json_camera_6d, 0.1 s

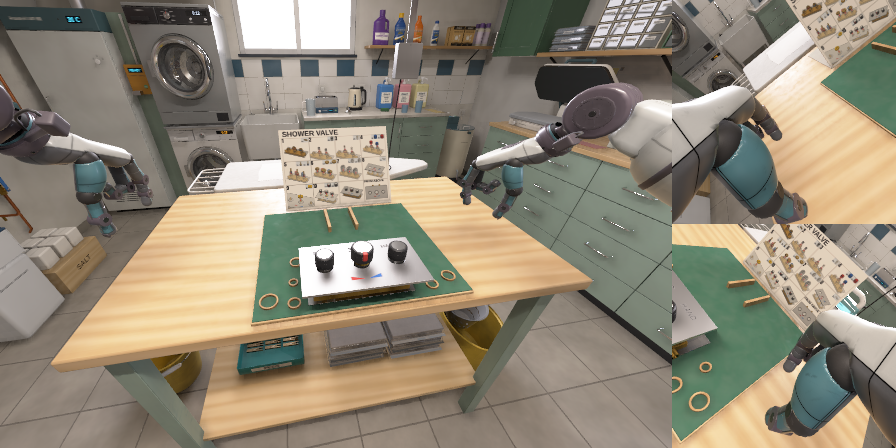R 355 -48 605, 0 84 55, -57 -45 69, 35, tips 22 20 153, 22 96 154, 8 54 93. L -406 -25 487, 1 83 55, 1 55 -83, 58, tips 22 -4 153, 22 -112 154, 9 -54 93. Base. Head -10 33. Camera 480, 0 -84 -55
{"right": {"position": [0.355, -0.048, 0.605], "rotation": [-0.822, 0.311, -0.477, -0.569, -0.453, 0.686], "gripper": 0.035, "thumb": [0.022, 0.020, 0.153], "index": [0.022, 0.096, 0.154], "middle": [0.008, 0.054, 0.093]}, "left": {"position": [-0.406, -0.025, 0.487], "rotation": [1.000, -0.010, 0.007, 0.011, 0.551, -0.834], "gripper": 0.058, "thumb": [0.022, -0.004, 0.153], "index": [0.022, -0.112, 0.154], "middle": [0.009, -0.054, 0.093]}, "base": [0.000, 0.000, 0.000], "head": [-0.173, 0.577]}

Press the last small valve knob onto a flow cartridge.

{"done": true}
